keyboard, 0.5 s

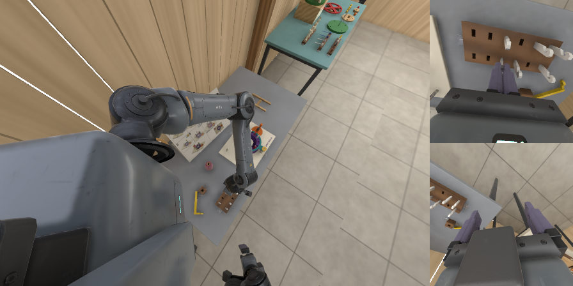R 126 734 -234, 0 100 0, 17 0 -98, 94. L 89 876 70, 0 100 0, -60 -1 -80, 5. Base. Head 80 68. Camera 954, 0 93 37, 100 0 0

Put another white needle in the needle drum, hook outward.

L> d18 r54 w27 q3 x5
